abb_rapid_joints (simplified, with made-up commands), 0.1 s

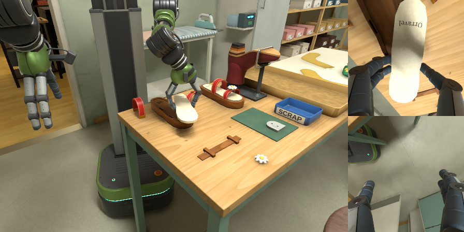R joints -5 56 19 4 -115 5, 662 -164 212, 0 0 -100, 100 0 0, 126, tips 0 -75 146, 12 74 147, -12 74 147. L joints -12 2 83 -40 -92 -80, 471 209 79, 1 0 -100, 6 100 0, 52, tips 0 35 145, 12 -34 146, -12 -34 147. Torso joints 799. Base. Camera 1189 25 455, -85 17 -50, 21 98 -1
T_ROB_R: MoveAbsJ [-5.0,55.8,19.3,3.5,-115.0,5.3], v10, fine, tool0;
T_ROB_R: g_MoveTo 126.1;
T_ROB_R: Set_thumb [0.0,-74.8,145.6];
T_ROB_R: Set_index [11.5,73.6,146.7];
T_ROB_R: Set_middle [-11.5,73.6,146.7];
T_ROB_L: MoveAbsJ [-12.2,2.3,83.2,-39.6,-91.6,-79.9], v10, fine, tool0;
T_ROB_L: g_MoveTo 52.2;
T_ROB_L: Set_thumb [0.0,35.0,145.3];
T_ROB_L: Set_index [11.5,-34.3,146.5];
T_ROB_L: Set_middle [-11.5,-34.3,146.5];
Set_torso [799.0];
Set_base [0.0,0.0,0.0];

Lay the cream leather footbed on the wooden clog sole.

T_ROB_R: MoveAbsJ [-5.0,55.9,19.2,3.5,-114.9,5.3], v10, fine, tool0;
T_ROB_L: MoveAbsJ [-16.5,-0.6,86.0,-34.8,-105.8,-61.9], v300, fine, tool0;
T_ROB_L: g_MoveTo 37.7;
T_ROB_L: Set_thumb [0.0,24.2,143.5];
T_ROB_L: Set_index [11.5,-25.6,145.6];
T_ROB_L: Set_middle [-11.5,-24.8,144.7];
Set_base [-0.1,0.0,0.0];
